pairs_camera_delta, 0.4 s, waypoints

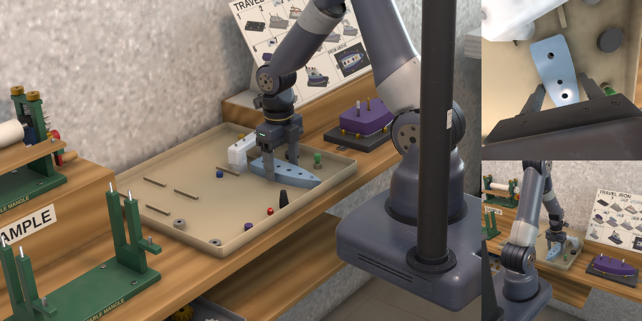R 94 19 1832, 8 90 44, 68 -37 63, 71. Base. Camera 850, -8 -90 -44

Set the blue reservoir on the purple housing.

position x=+1 y=+0 z=+0 rotation rx=-0.4 ry=-0.3 rz=-0.4 grip=-21 | base forward=+0 left=+0 turn_left=+0.0
